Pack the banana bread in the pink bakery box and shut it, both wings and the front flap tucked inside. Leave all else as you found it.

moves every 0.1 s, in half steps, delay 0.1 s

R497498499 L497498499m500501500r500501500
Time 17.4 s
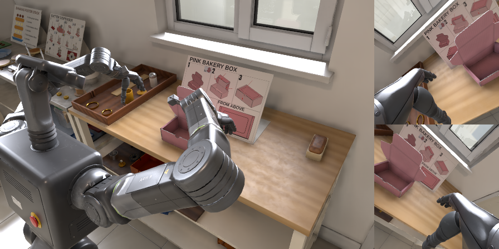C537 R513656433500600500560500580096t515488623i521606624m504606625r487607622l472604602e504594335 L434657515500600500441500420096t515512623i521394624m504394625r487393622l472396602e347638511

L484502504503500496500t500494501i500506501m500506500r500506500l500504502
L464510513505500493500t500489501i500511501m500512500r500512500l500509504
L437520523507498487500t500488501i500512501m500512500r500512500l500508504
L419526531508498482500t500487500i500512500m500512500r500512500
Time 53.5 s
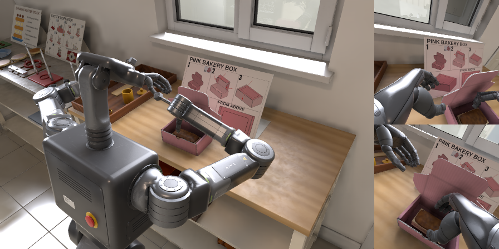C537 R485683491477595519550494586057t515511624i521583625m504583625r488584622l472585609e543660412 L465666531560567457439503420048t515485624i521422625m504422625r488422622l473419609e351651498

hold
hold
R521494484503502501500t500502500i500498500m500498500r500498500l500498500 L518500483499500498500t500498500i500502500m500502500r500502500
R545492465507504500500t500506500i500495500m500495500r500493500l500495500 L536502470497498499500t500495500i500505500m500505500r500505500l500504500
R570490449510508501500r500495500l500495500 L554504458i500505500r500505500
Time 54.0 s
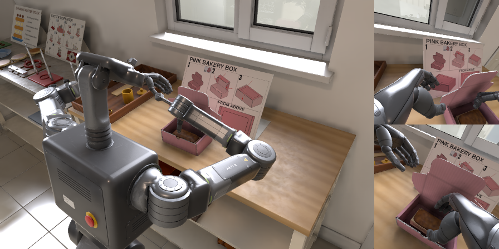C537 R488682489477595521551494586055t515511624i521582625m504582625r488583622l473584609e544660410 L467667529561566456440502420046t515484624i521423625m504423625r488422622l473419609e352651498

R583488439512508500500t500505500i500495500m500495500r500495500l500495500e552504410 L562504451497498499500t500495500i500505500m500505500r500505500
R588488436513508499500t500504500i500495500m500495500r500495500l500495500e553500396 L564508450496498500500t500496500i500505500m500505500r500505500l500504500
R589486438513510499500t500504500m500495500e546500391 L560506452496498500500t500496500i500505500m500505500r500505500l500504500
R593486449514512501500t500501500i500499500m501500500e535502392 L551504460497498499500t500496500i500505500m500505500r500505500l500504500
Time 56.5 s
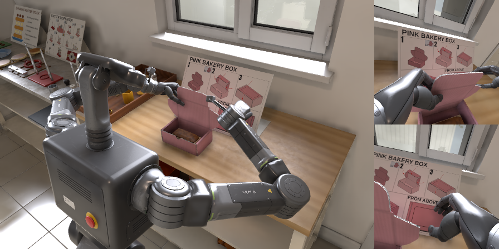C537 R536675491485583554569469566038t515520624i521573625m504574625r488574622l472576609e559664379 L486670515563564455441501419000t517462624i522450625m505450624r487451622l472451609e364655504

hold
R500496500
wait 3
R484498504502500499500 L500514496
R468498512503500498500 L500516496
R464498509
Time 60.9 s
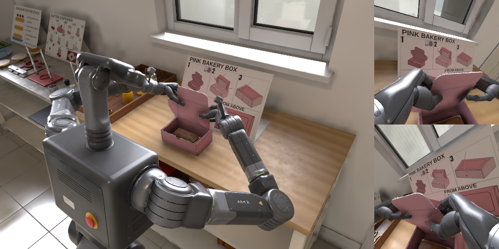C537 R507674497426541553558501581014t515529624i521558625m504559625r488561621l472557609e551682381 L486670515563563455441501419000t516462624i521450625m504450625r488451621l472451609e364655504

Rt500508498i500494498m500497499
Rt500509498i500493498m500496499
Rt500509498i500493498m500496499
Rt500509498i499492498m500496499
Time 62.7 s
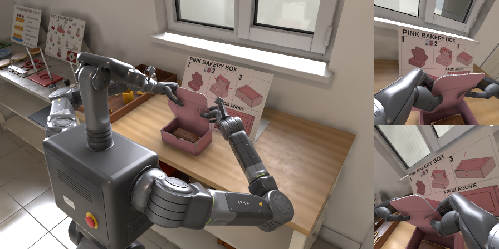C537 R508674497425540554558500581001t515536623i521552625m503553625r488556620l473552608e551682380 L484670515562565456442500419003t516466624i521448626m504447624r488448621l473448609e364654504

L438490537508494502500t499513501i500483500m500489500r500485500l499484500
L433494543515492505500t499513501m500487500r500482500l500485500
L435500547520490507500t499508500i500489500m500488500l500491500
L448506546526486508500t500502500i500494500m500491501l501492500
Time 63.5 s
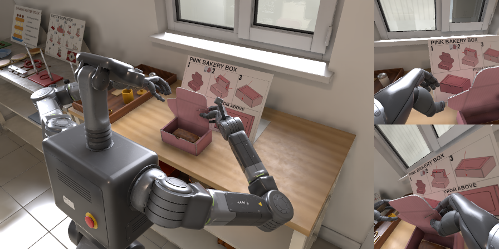C537 R507675497425540553558500581001t516536623i522552625m503553624r488555620l473551609e551682380 L466672534560579488454521413037t515480624i521427625m504427625r488426621l473424610e350650497

Rt497523490m502490494r500499500l502498499 L529516511525488504500
L528510496517492502500
L522500483
L511498475
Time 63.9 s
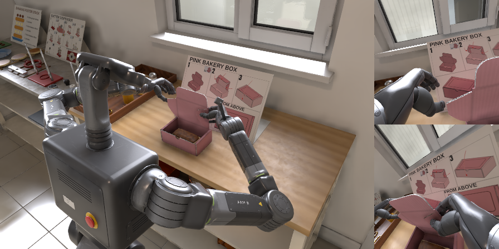C537 R508675498425540553558500581001t517536623i521552625m505552624r488554621l473551608e551682380 L471675537558582505460534415037t515480624i521427625m504427625r488426621l473424610e355653500

Rt496523490m500491495r500498499l501500500 L502498471
L495500466
L492500461
L492500454495502503500t504502500
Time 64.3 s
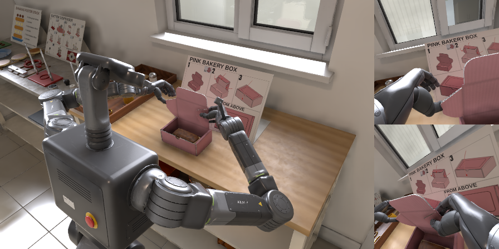C537 R507675497425540553558500581001t516536623i521552625m504552624r487554620l473551608e551682380 L470675531558582506460534415036t512478624i521427625m504427625r488426621l473424610e355654500

L496500449490506506500
L509498451482510505500t505503501
Rt495523490 L522496458475514505500
L528494468471516505500t504502501
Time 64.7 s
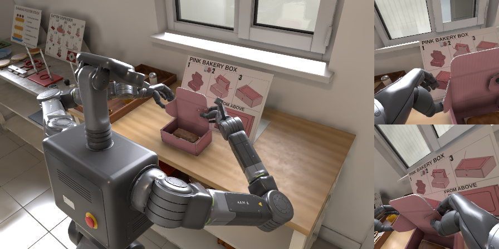C537 R507675497425540553558500581001t516536623i521552625m504552624r487554620l473551608e551682380 L471675521555583495455525414037t514480624i521427625m504427625r488426621l473424610e354653499

L529492474467518503500
L524490482470516501500t504502500
L520490486475516500500e522492510
Rt494522490l500499500 L513492490482510501500e514492508
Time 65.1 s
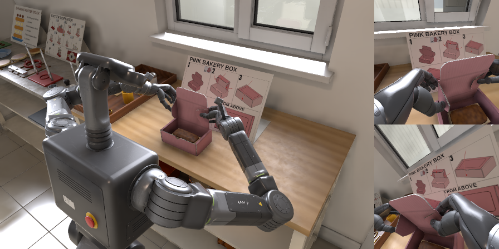C537 R508675498425540553558500581001t516536623i521552625m504552624r487554620l473551608e551682380 L476674516551581471444505417039t516481625i521427625m504427625r488426621l473424610e360653502

L506494494491504500500t502499500
hold
hold
L498500497498500492500t501498500i500501500m500501500r500501500l500499500
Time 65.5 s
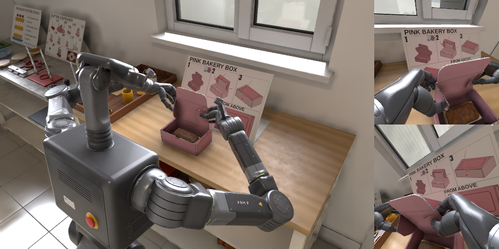C537 R507675498425540553558500581001t515536623i521552625m504552624r487554620l472551609e551683381 L477673515550579464441500419039t516481625i521427625m504427625r488426621l473424610e361652503

L498502497496500484500t500494500i500505500m500505500r500505500l500503500
L502502496491500480500t499494500
L508502498486500480500t499494500i500505500m500505500r500505500
L513502499486500480500t500494500i500505500m500505500r500504500l500503500
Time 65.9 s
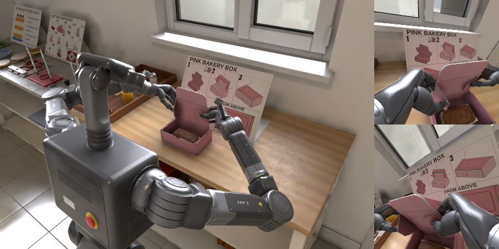C537 R507675497425540553558500581001t514536623i521552625m504552624r487554620l472551609e551683381 L478673514558571460441503419032t515478625i521431626m504431625r488431621l473427610e358653502

L516502496487500482500t501493500i500506500m500505500r500504500l500504500
L516502496486500480500t501498499i500506500m500505500r500504500
L515502494486500480500i500501500m500506500r500504500l500504500
L511502496486500480500t501491498i500503499m500501499r500506500l500508500
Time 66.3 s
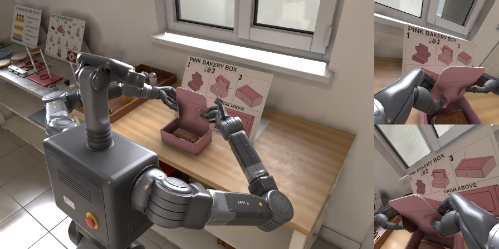C537 R507675498425540553558500581001t514536623i521552625m504552624r487554620l472551609e551683381 L481674514567558453441503419023t514475625i521437626m504437626r488436621l473431610e358656501

L510502497486500480500t503479495i500508497m500502498l500508500
R499508498t494522491m501490495r501498499l501498500 L506502499488500484500t504469490i500514495m500505497
R499504498 L504500500490500487500t504473490i500513495r500504499
R498502497 L502498499493500492500t500490497i500510497l500503500
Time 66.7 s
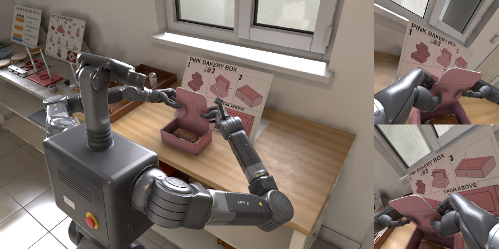C537 R507675498425540553558501581001t514535623i521551625m505552624r488553620l472551609e551682381 L483674513573545449441503419002t516459621i521442624m504441624r488441621l473439610e357660500

R498498497t496523490i499486493m499492496r500499500l502498499 L499498498497500495500t500493498i499511496m500504499
Lt500491497i499511496
L501498497t500491497i499509497
Rt497516494i499490496m500494497 Lt500489496i499511496m500504499l499502500
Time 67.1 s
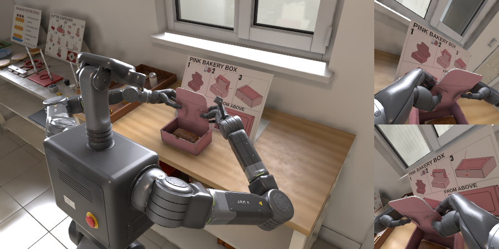C537 R507674497426541553558501581001t512535623i521551624m505552624r488553620l471550609e551682381 L483674514575541448442503419002t515460622i521443624m504442623r488442621l473441610e357661499

Rt497515495i499491496
Ll500502500
Rt498513496i500492497m500495498l502499500
R500500496502500499500t499505498i500498499m500498499l501500500
R498498492503502498500t500500499i500501500m500501500r500501500l500501500 Lt500488496l500502499
R498496492505502497500t500499500i500501500m500501500r500502500l500502500
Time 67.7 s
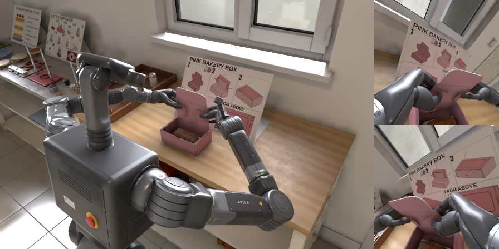C537 R507674497426541553558500581003t512534624i521551625m505552624r488553620l472550609e551682381 L483674514575541448441503419002t515461622i520444624m504443624r488442621l472443610e357661499

R498496492504502495500t500498500i500502500m500502500r500503500l499502500
R500496488t500498500i500502500m500502500r500503500l500503500 Lt500485494i500512496m501505498r500502499
R502494487502500496500t501495500i500507500m500507500r500507500l500506500 Lt501482493i500513495
R505494485500500496500t502490500i499510499m499516501r500509501l500516500 Lt501480491i500515494m500506497r500503499
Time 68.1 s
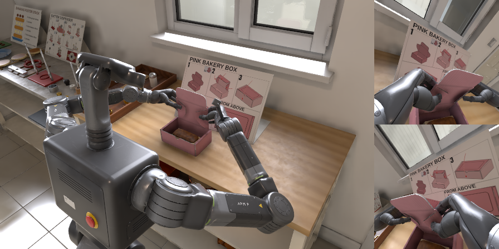C537 R507674496427541555559497580011t512530624i521556625m505556625r488557620l471553609e551683379 L483674514575541448441503419002t515461622i520444624m504443624r487442621l472444609e357661499

R511494482498500492500t503485500i499518499m499515499r500514501l501519501
R517492477494502490500t503486500i500515500m499512500l501515500e517472486 Lt501479491i500516493m500507497
R520490475489502485500t502492500i501508501r500509500l501509500e520464486 Li499516493r501503499
R524484473485500481500t501501501l501504500
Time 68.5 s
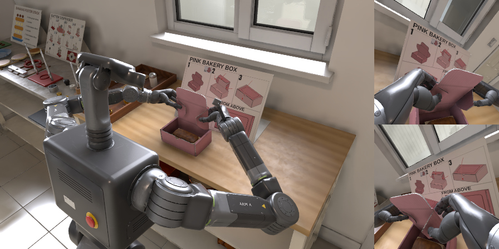C537 R510673492431547554560495580043t515515624i520573625m504572625r488571621l472572609e553680376 L483674514575541448441503419001t515460622i522444625m504443624r487443621l472444609e357661499

R526478473483500478500t500505500 Lt499486495i498512495m501505498r501502500
R526466485479500475500t500506500l501501500
R527452499475498473500 Lt500483493i500514494m500506497r500502499
R522438515472496475500 Lt500480492i499515494m500507497r500503499
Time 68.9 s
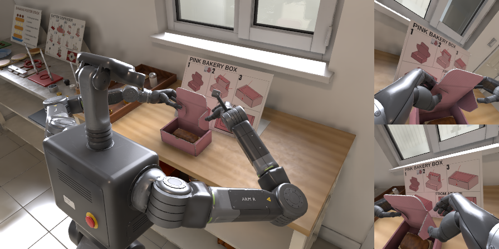C537 R516669488440565547559497581039t515519624i521573626m504573625r488574621l473576610e557671376 L483674514575541448441503419002t515461623i521444625m505443624r488443621l472444609e357661499

R519432526471496477500 Lt499487495i499511496m500505498r500502499
R510430538470496476500 Lt499486494i499512495
R501436546470496476500 Lt499483493i499513494m500506497
R482448557471496477500 Lt500480491i499515493m500507496r500503499
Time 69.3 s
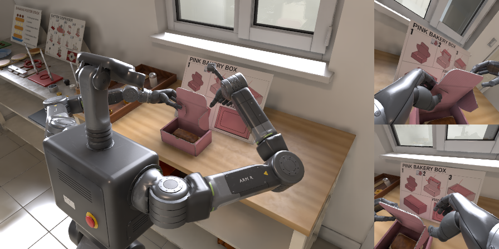C537 R519656494452583529557504582038t515520624i521573626m504574625r488574621l473576610e557654391 L483674514575541448441503419001t515461623i521445625m504444624r488443621l472444609e357661499

R463460567471496477500 Lt500479491
R443476569474496478500 Lt500478491i500516493m501508496l501501500
R430488567479498480500e415436593
R425500559485498481500
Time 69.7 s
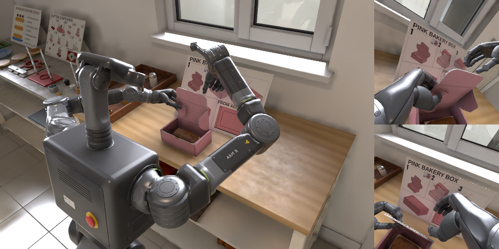C537 R511650507465593509555513582038t515520624i521573626m504574625r488574621l473576610e544637413 L483674514575541448441503419001t515461623i522445625m504444624r488443621l473445609e357661499

R425506550488500484500
R427510542492500486500e422472554 Lt499482492i497514494m500507497l500501500
R433508531493500488500e429462541 Lt499480491i497515493
R448506506e462466517 Lt499478490i498516493m500508496
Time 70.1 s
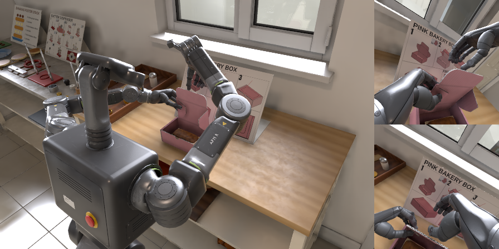C537 R496652518475597500556514582038t515520624i521573626m504574625r488574621l473576610e527629427 L483674514575541448441503419001t515461623i521445625m505444624r488443621l473445609e357661499

R462502482e495472496 Ll500502499
R475506468502502499500e512480489 Lt499479491
R477510465e515488487
R475518464507500496500e521502488 Lt500477490i497513494l501500500
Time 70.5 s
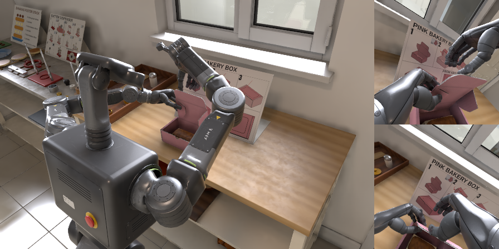C537 R488653515478598500557513581035t515523624i521573626m504574625r488574621l473576610e524622428 L483674513574541447441503419001t514462623i523447624m505445624r488443621l472446609e357661499

R477522467513502490500t500496501
R479530471516504488500t499494501 Lt501474488i498510495m500506497
R483534475517504486500t499493502 Li499509496l502500500
R487542482517502486500t499491502
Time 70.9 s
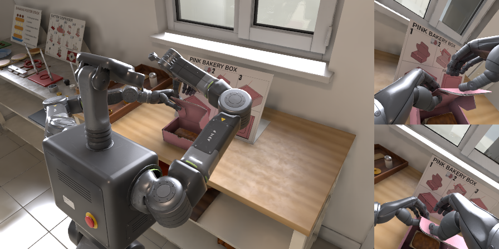C537 R484657509485598509560502580033t516525623i521573626m504574625r488574621l473576610e528623425 L483674513574542448441503419001t513464624i522449624m505446623r488443621l472445609e357661499

R494542490516502488500
R499528494510502494500t499491501 Lt502474489
R500512496
Rt499494500 Ll501500500
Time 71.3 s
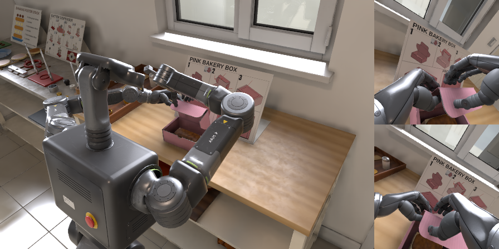C537 R483663507491598518560490579039t515519625i521573626m504574625r488574621l473576610e530625424 L483674513575541448441503419001t513463624i522448624m505445624r487443621l473445609e357661499

Rt500496500
Rt500498500 Lt501481493i499508497m500505498
R501492495500498500500 L500498496501498497500t500493498i499503499m500502499r500501500
R501482490498494501500t500501500 L498500492504498495500t500501500i500499500m500499500r500499500l500499500
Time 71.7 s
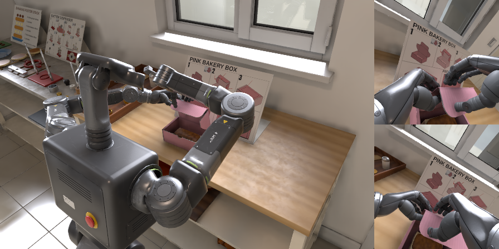C537 R483664507491598518560491579042t515516625i521573626m504574625r488574621l473576610e530625424 L483674513575541448441503419002t514463624i522447624m504445624r487443621l473445609e357661499

R502476492498494501500 L497500490507500496500t500501500m500499500r500498500
R502474496498496501500t499502499 L497500490507500496500t500502500i500498500m500498500r500498500l500498500
R504474500t499503499 L498500492506498494500t500502500i500498500m500498500r500497500l499497500
R503476501498500501500t499503499e495484499 L499500489506498494500t500505500i500494500m500494500r500495500l500494500
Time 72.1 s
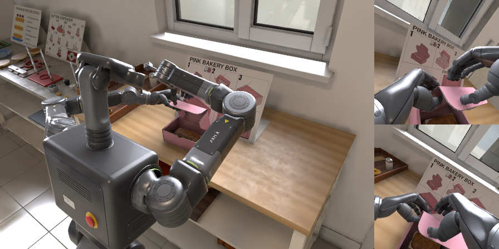C537 R483659506490598516558492581041t515517625i521573626m504574625r488574621l473576610e531624423 L482674513577541450442509419008t514466624i522444625m504442624r487441622l472444609e355661499

R502484499t499503500 L499498489507500496500t501511500i500488500m500487500r500491500l500488500
L499498489507500496500t501516500i500482500m500487500r500488500l501484500
Rt500501500 L498498492507498496500t502515499i499484499m500488500
L496498493507498496500t502510499i499493500m500495501l500492500
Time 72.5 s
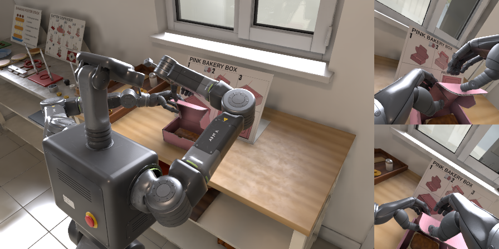C537 R484657507490598515558493581037t515521624i521573626m504574625r488574621l473576610e530621423 L482675511578540453443514419035t514479624i522429625m504429624r487430622l472429609e354661498

L494498494505500497500i499500500m500499501r500498500
Rt500499500 L491500496503500498500t500498501i500503501
L487500501t500495501
Rt500498501 L481500504503498501500t499494501
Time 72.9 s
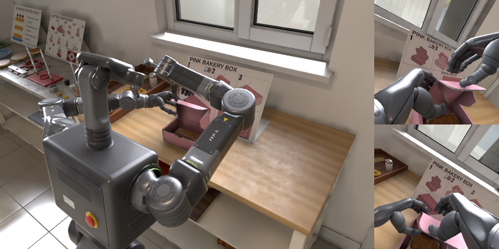C537 R484657507490598515558493581036t515522624i521573626m504574625r488574621l473576610e530621423 L480675511579540454444518419043t516485624i521426625m504426625r487426622l472424609e352661497

L477500508503498505500
L473500513506498510500
Rt500498500 L471504521514498520500t500499500
Rt500498500 L472508528519498526500
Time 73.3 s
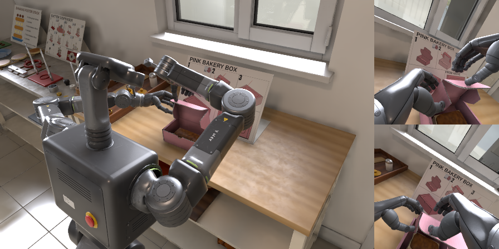C537 R484657507490598515558493581037t515521625i521573626m504574625r488574621l473576610e530621423 L475676514578546457444518419038t515480624i521427625m504427625r487426622l472424609e349658495

L484514528519508529500
Rt500498500 L497518523516520528500
L505518518512528525500
L508518518511530524500
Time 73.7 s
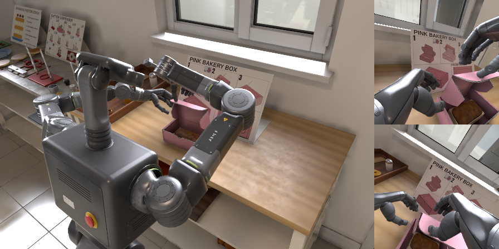C537 R484657507490598515558493581038t515520624i521573626m504574625r488574621l473576610e530621423 L471680520563565458434516426038t515480624i521427625m504427625r487426622l472424609e350656496

L507518517511532524500e550504527
L509516516511532524500
L509518516512530525500
L511522512511528524500
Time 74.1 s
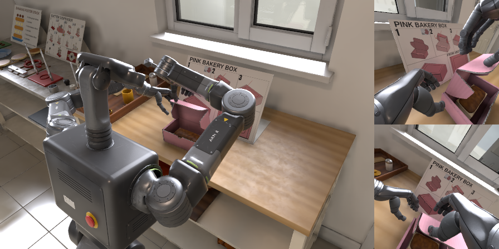C537 R484657507490598515558493581038t515520624i521573626m504574625r488574621l473576610e531622423 L472685524540578451417508444038t515480624i521427625m504427625r487426622l472424609e360658502

L520530498508522518500
L531540482504514511500
L528538472503506505500
L518526471
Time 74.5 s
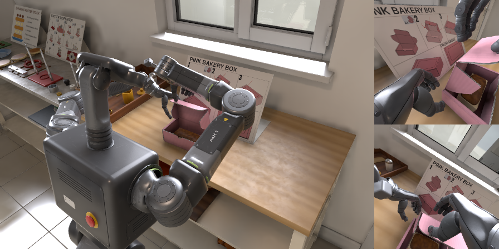C537 R484657507490598515558493581039t515520624i521573626m504574625r488574621l473576610e530622423 L476693523523584450410500457038t515480624i521427625m504427625r487426622l472424609e371659505

L509510479
Rt500500501
Rt500500501
Rt501500500
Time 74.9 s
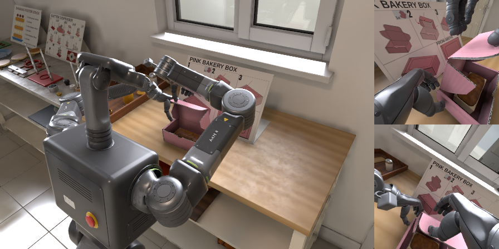C537 R484657507490598515558493581038t515520625i521573626m504574625r488574621l473576610e530622423 L478695520524584451410500457038t515480624i521427625m504427625r487426622l472424609e372661505

Rt500500499
hold
R501500497
hold
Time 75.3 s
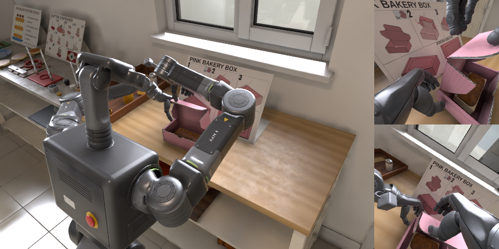C537 R484657507490598515558493581038t515521624i521573626m504574625r488574621l473576610e530622423 L478695520524584451410500457038t515480624i521427625m504427625r487426622l472424609e372661505

hold
hold
R492510482507502492500 L496498489
R482522469514502485500t500499501 L491498484
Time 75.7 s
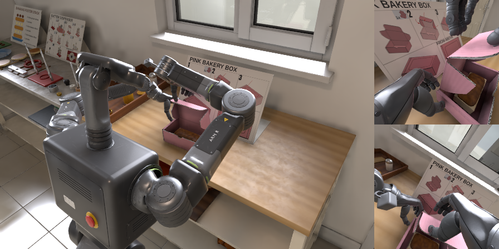C537 R484657507490598516558493581038t515521624i521573626m504574625r488574621l473576610e531622423 L478695520524584451410500457038t515480624i521427625m504427625r487426622l472424609e372661505

R476528463517502481500 L492498486
R477530465515504482500
R479536468510504485500
R483540475506502487500t499497500e486506512
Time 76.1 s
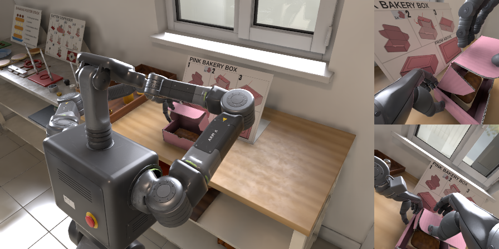C537 R480663500503596527558476578037t516522625i521573626m504574625r488574621l473576610e530622423 L476695518524584451410500457038t515480624i521426625m504427625r487426622l472424609e370661505

R486544480507500489500e486508512
R489544485507500489500
R497546490507502492500t499499500
R501544497508502493500
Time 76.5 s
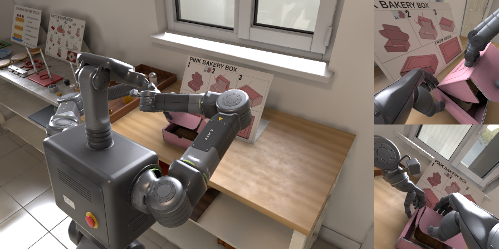C537 R477672497511594531556468576040t515519625i521573626m504574625r488574621l473576610e528623425 L476695518524584451410500457038t515480624i521426625m504427625r487426622l472424609e370661505

R503542501508500493500
R502538499508500493500t499501500
R501536497508502493500t499502500 Li499501500
R499532494510502494500t499503500
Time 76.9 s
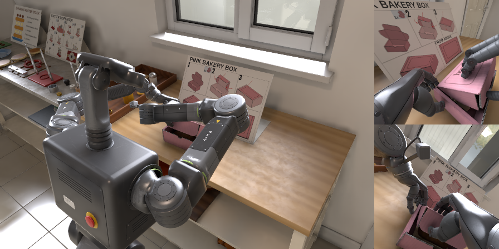C537 R477680497515592536555462574041t515518625i521573626m504574625r488574621l473576610e527628428 L476695518524584451410500457038t515480624i521426625m504427625r487426622l472424609e370661505

R497526490512502493500
R495522487513502490500t500504499m500499500e488536511
R497514490509502492500t500505499e493534508
Rt501506499i500497499m500498500r500495500l500496500 Li501501500
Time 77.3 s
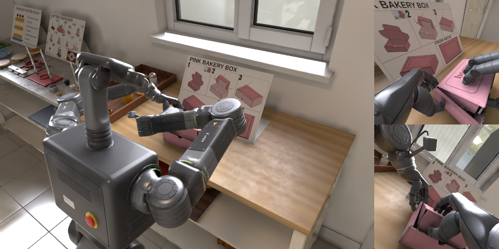C537 R476685495521587544553452570043t514517625i521574626m504576625r488575621l473576610e525633430 L476695518524584451410500457038t515480624i520426626m504427625r487426622l472424609e370661505

Rt501510499i500494499m500497499r499500500l500495500
Li501501499
Rr500499500 L501496497
Rr500499500
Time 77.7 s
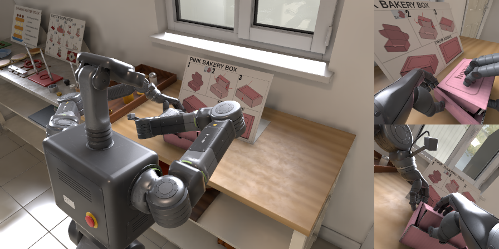C537 R476685495522587545553451569041t515518625i521573625m504576625r487575621l473571610e524635430 L476695518524584451410500457038t515480624i521427625m504427625r487426622l472424609e370661505

Rm500497500 Li500501500
R501500497497500502500r500499500
R501498495487498510500
R501498490477496516500t500507499m500496499
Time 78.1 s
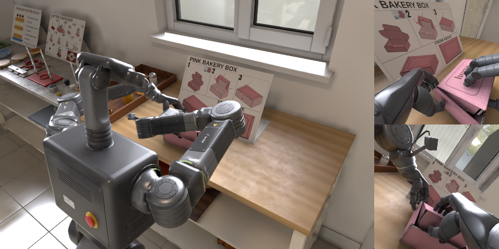C537 R476685495521588543553453570039t515520624i521573625m504576625r487574621l473571610e524635430 L476695518524584451410500457038t515480624i521427625m504427625r487426622l472424609e370661505

R500502488471496519500m500497499r500498500
R498506488471496521500t500505499r500499500
R496512489472496520500t500501500i499500500e513506490
R497514490477498516500m500499500
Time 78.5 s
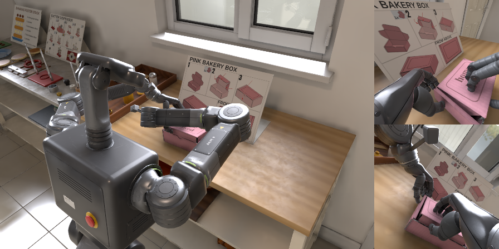C537 R475687493507597525556475579032t515525624i521569625m504575625r487573621l473571610e529636427 L477695518524584451410500457038t515480624i521427625m504427625r487426622l472424609e370661505

R496516493485498511500t500496501i500504501m500498501r500501500l500505500 Li500499500
R498516497491500508500m499498500
R501508497m499497500
Ri500501500
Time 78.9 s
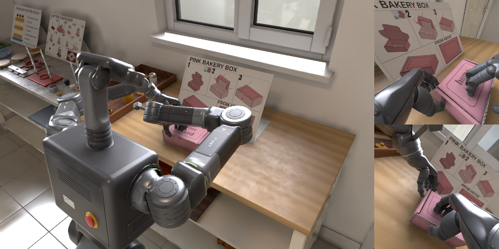C537 R474690492500599515557487581037t515521625i521573626m504574625r487573621l473575610e530638426 L476695518524584451410500457038t515480624i521426625m504427625r487426622l472424609e370661505

hold
R501498497m500497500
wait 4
R500476496t500496500i500503500m501503501r500504500l500504500 L494492510t500505500i500496500m500495500r500495500l500495500
R503454489t500491500i500509500m501509501r500509500l500507500 L486484524500498500500t500510500i500490500m500490500r500489500l501492500
